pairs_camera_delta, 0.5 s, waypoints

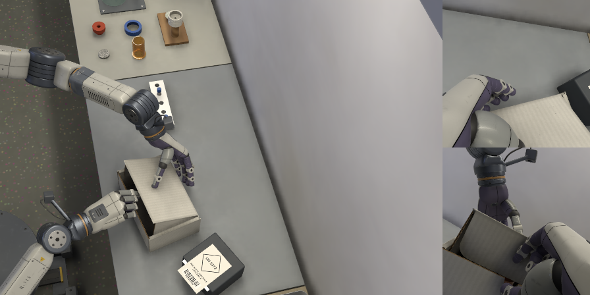R -235 139 1542, 49 -1 87, 71 -58 -40, 18, tips 15 24 124, 15 71 125, 6 44 74, -10 40 66, -22 39 60. L -129 93 1568, -9 99 13, -77 1 -63, 96, tips 17 8 123, 21 -106 124, 4 -106 125, -13 -107 122, -25 -93 106. Camera 1503, 8 -52 -85

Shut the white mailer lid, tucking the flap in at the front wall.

R: position x=-14 y=+3 z=-8 rotation rx=+0.1 ry=+0.1 rz=+0.0 grip=+3 thumb thumb_x=+0 thumb_y=-1 thumb_z=+0 index index_x=+0 index_y=+4 index_z=+1 middle middle_x=+0 middle_y=+0 middle_z=+1 ring ring_x=+0 ring_y=+0 ring_z=+0 little little_x=+1 little_y=+0 little_z=-1 | L: position x=-1 y=+2 z=+1 rotation rx=+1.2 ry=+0.9 rz=+0.3 thumb thumb_x=-2 thumb_y=+0 thumb_z=+0 index index_x=+0 index_y=+0 index_z=+1 middle middle_x=+0 middle_y=+0 middle_z=+0 ring ring_x=+0 ring_y=+0 ring_z=+0 little little_x=-1 little_y=+0 little_z=+0
